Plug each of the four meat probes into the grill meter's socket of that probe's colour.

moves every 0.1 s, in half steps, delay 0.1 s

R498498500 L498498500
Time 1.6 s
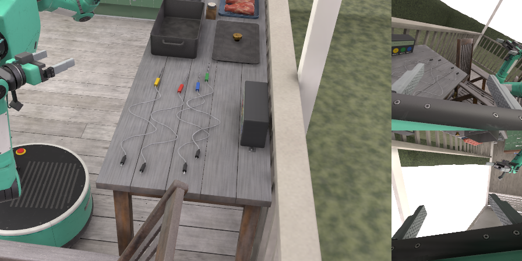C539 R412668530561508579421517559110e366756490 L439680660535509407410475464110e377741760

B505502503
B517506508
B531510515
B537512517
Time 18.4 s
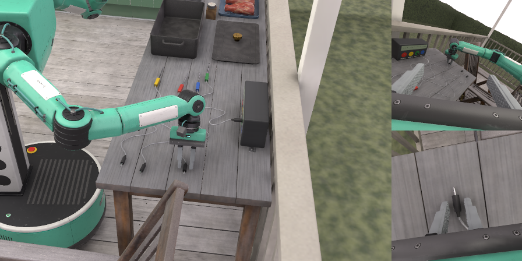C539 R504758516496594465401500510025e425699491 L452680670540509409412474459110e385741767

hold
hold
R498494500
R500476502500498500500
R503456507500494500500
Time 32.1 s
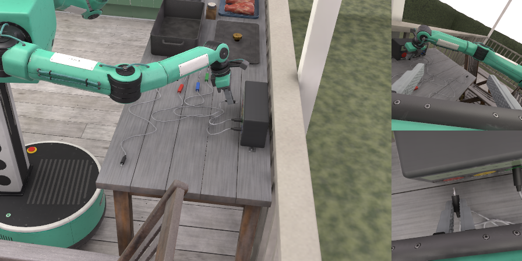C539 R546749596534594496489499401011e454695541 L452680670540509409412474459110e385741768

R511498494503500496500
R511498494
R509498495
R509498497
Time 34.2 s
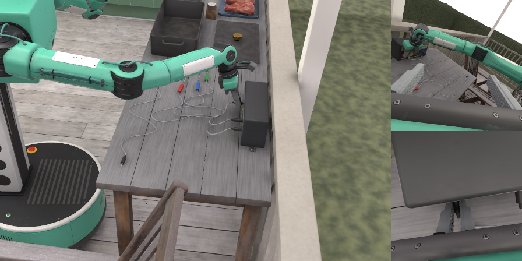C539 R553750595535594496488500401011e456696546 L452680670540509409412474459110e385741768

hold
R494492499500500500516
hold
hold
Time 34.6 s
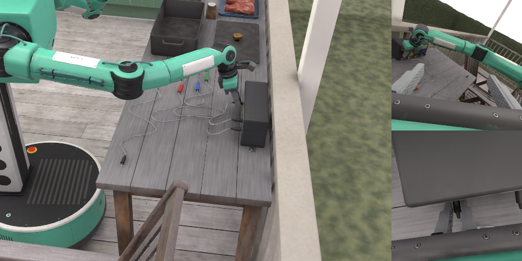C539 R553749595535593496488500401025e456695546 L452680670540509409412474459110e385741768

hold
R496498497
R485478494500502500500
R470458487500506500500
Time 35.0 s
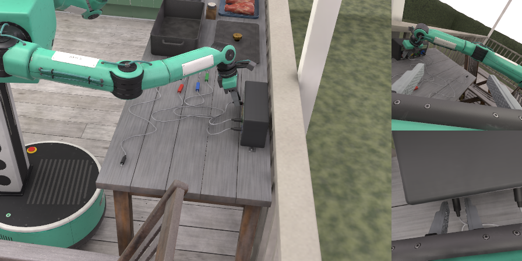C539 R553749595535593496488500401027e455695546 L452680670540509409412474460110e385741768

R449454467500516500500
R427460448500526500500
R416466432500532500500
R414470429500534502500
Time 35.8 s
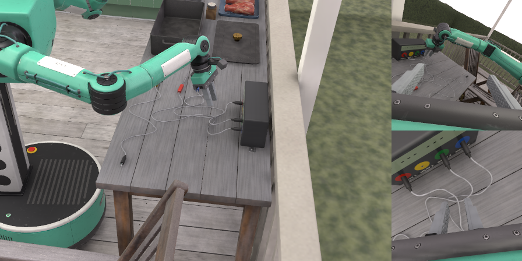C539 R525736574532593483454500411027e445688515 L451680670540509409412474460110e385741768

R421498414500534500500
R419500414500536500500
R419500414500536502500
R419500414500536502500
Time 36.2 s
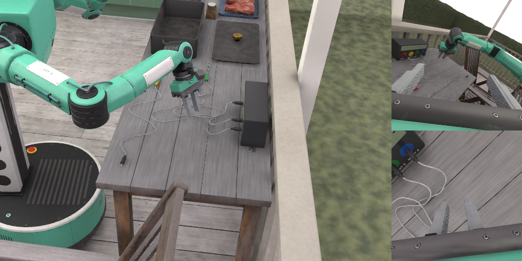C539 R509735557528593476433501426027e434688499 L451680670540509409412474460110e385741768

R420500416500536502500
R420500416500536502500
R422500417500534502500
R420500416500534502500
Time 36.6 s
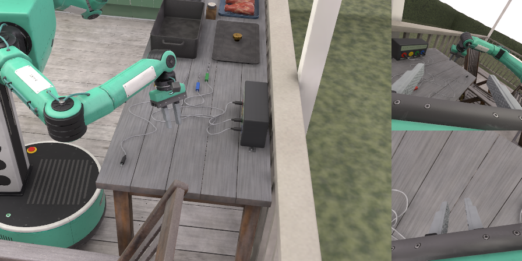C539 R492735539520593470416501445027e420689486 L451680670540509409412474460110e385741767

R418500416500536500500
R418500418500536500500
R420504418500534502500
R422508421500534502500
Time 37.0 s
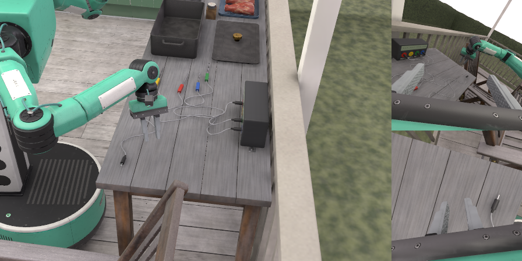C539 R475736521512593466405501468027e403689474 L451680670540509409412474460110e385741767

R421514423500534502500
R423518425500534500500
R430520434500530500500
R438520445500526500500
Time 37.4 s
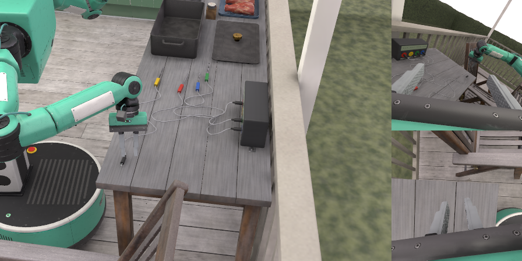C539 R459739505503593464400500493027e385690467 L451680670540509409412474460110e385741767

R452516458500522502500
R465512468498516502500
R481506483498508500500
hold
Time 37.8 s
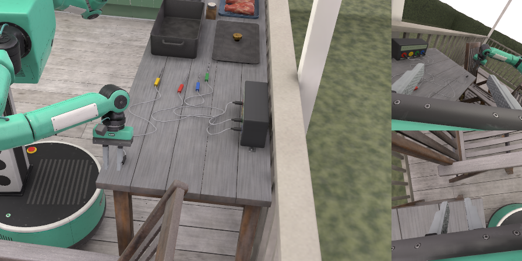C539 R449743495497593464400500509027e373689464 L451680670540509409412474459110e385741767

R498498502500500500500
hold
hold
hold
R497496493500516498500
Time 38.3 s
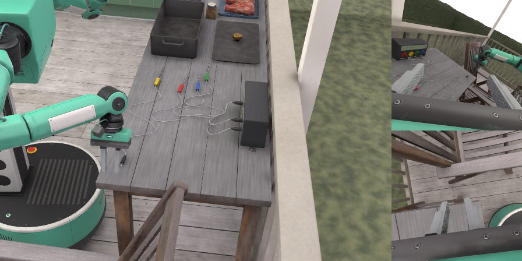C539 R448743494497593464400500510027e371689464 L452680670540509409412474459110e385741767

R496492485500532498500
R495492481500538498500
R495492483500538498500
R495492483498538498500
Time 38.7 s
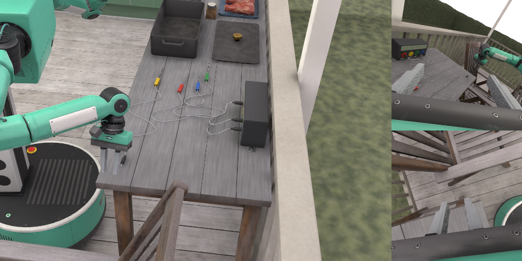C539 R447742492491593466404501528027e372689464 L452680670540509409412474459110e385741767

R497492483498538498500
R497492483501538496500
R495492483501538496500
R495490483498540498500
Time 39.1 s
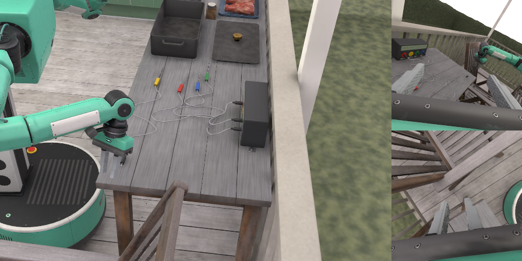C539 R447741488484594469415503553027e372689464 L452680670540509409412474459110e385741767

R496492485498540498500
R496492485500538498500
R497492483501538496500
R497490483501538496500
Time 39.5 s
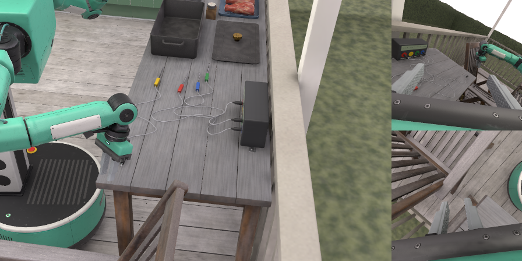C539 R446740484477594475434504575027e372689464 L452680670540509409412474459110e385741767

R497490483498538498500
R496492485498538498500
R496492485500538498500
R497492483500538498500
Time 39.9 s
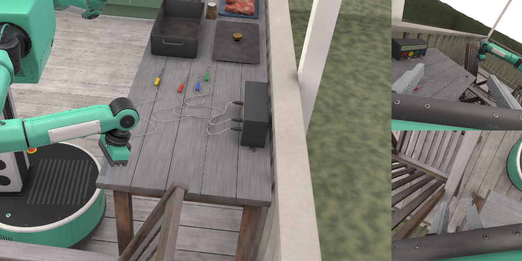C539 R446739481473595481458506591027e372689464 L452680670540509409412474459110e385741767

R496492485501538496500
R498494486499538496500
R498494486498538498500
R499494484500538498500
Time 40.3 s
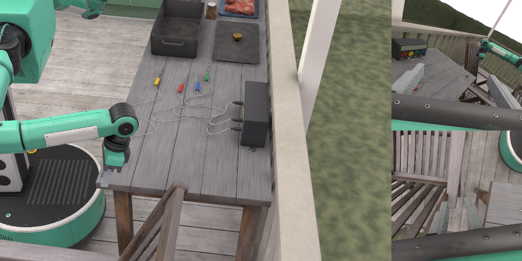C539 R445737477471595490485506599027e370689464 L451680670540509409412474459110e385741767

R499494484500538498500
R497494483498538498500
R496496485499538496500
R498496486501538496500
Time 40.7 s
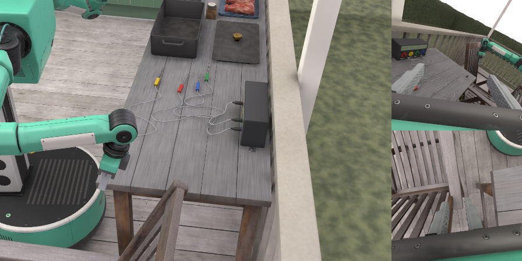C539 R445737474471596498514506599027e369689464 L452680670540509409412474459110e385741767

R499498484500538498500
R501500484500538498500
R501500484499538496500
R499500484499538496500
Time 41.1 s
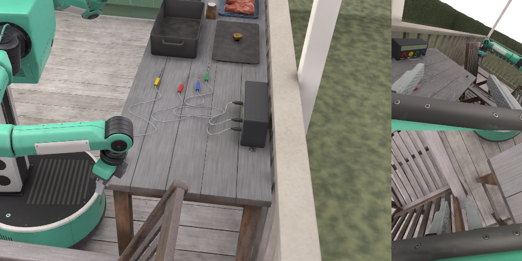C539 R445737470474596506541505591027e367689464 L452680670540509409412474459110e385741767

R499500484500538498500
R499502484500538498500
R500506486500538498500
R500506486499538496500
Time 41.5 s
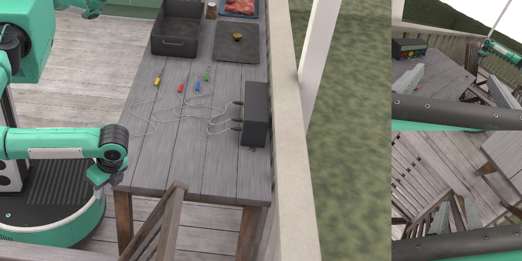C539 R445737466478597513565504576027e365688463 L451680670540509409412474459110e385741767

R500508486499538496500
R500508488501538496500
R500510488500538498500
R502512490500538498500
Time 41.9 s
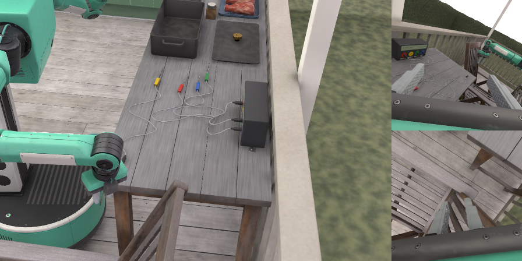C539 R446740463485597518584502555027e362688463 L451680670540509409412474459110e385741767

R502514490498538498500
R500514490499538496500
R499512492501534496500
R498506498500522498500e494506499 Le500500500
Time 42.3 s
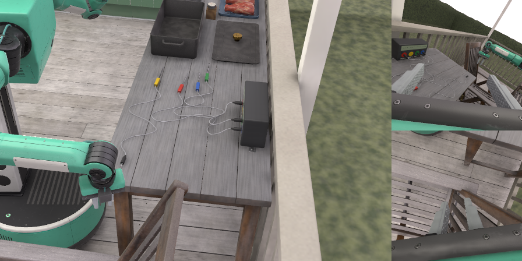C539 R446743460493597521596501529027e359687463 L452680670540509409412474459110e385741767

hold
R500496502
hold
hold
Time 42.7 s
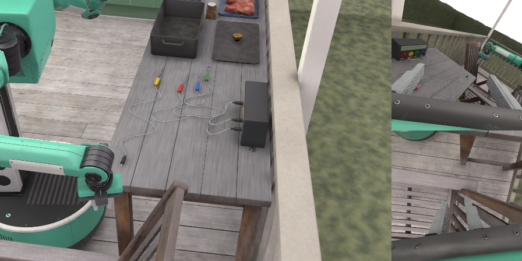C539 R447744460496597522598500520027e358688463 L452680670540509409412474459110e385741767

hold
hold
R500496502
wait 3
R497494516500484500500
R497490530500468502500
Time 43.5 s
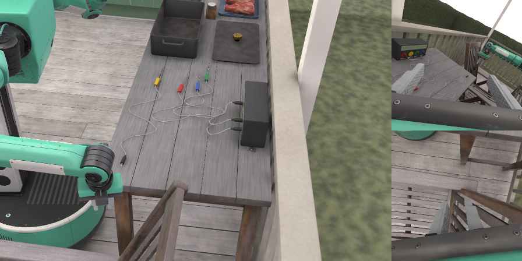C539 R447744460495597522598500521027e358688463 L452680670540509409412474459110e385741768

R498490538499460504500
R500490536499460504500
R498490536500460502500
R499490534502462502500
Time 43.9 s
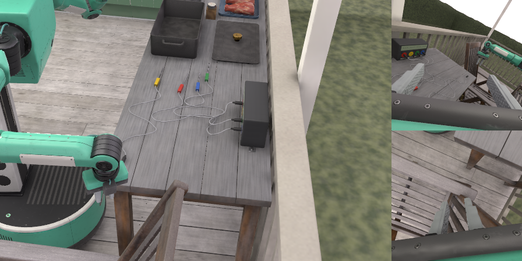C539 R447742467487597519588502548027e361688463 L452680670540509409412474459110e385741768

R499490534502462502500
R501490535500460502500
R499490534500460502500
R499490534499460504500
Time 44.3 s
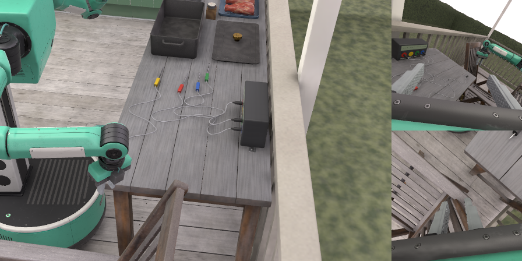C539 R447741474481597515570503571027e365688463 L452680670540509409412474459110e385741768

R499490534499462504500
R501490535500462502500
R501490533502460502500
R499490532501460504500
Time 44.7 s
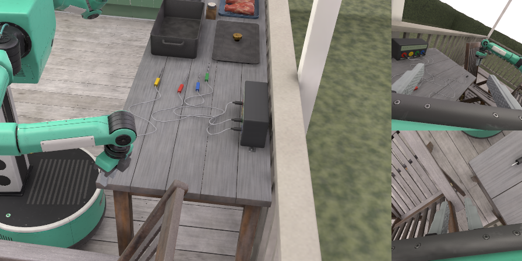C539 R447739481475597508547505588027e369689464 L452680670540509409412474459110e385741768

R499492534500460502500
R501492535500462502500
R501490533500462502500
R501490533499462504500e526494504 Le503500496
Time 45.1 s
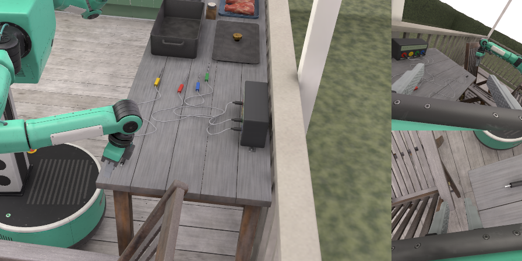C539 R448738488472596500520506598027e373689464 L451680670540509409412474459110e385741768

R501490533502460502500
R503488533502460502500
R501490533500462502500
R501492533500462502500
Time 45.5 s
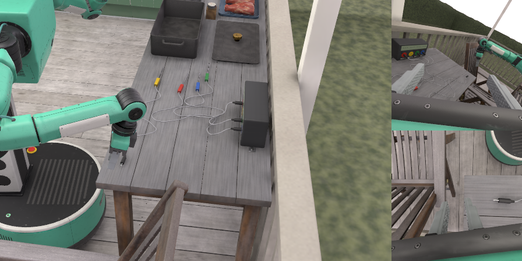C539 R449736495471595492491506599027e378688465 L451680670540509409412474459110e385741767

R501494533499460504500
R503494533499460504500
R502494535502460502500
R503496533502462502500
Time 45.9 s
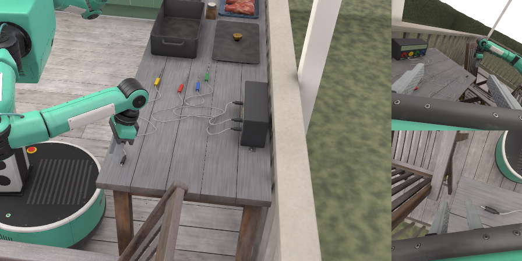C539 R449735502472595483462506592027e383689466 L452680670540509409412474459110e385741767

R503498533500462502500
R503500533500462502500
R502502535500460502500
R503506533500460502500
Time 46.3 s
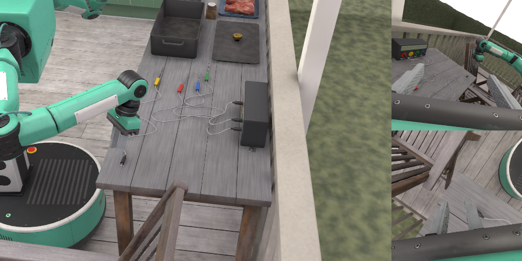C539 R451735509477594476438505578027e388689468 L452680670540509409412474459110e385741767

R503508533501462504500e527498508
R503510531501462504500e525496508
R505512531502460502500
R503516531500460502500
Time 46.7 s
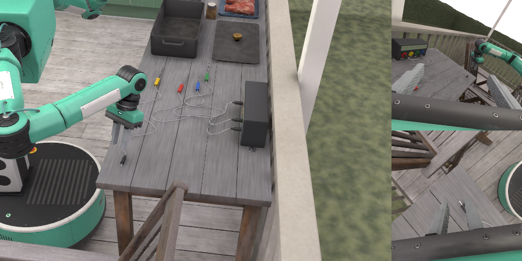C539 R452737515482594470418503557027e393689470 L452680670540509409412474459110e385741767

R503518529500462502500
R504520527502462502500
R504522527502460502500
R502520523500464502500
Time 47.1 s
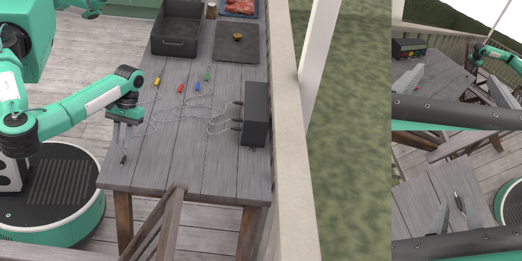C539 R453741521490593466405501531027e396690471 L452680670540509409412474459110e385741767

R500514514500478502500
R499504506500492500500
hold
hold
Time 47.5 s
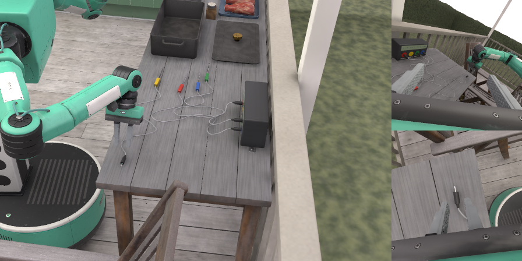C539 R454744524494593464401500517027e398691472 L452680670540509409412474459110e385741767

hold
hold
R498498498
R498500498
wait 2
